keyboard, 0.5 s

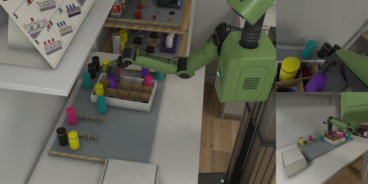R -129 1178 1447, -7 100 -5, -61 0 79, 37, tips 15 18 124, 24 71 126, 6 69 126, -10 43 56. Base. Camera 1293, 0 66 75, 100 0 0

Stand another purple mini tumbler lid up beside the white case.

> f11 w1 q1 x15 thumb -1 -4 2 index 1 1 0
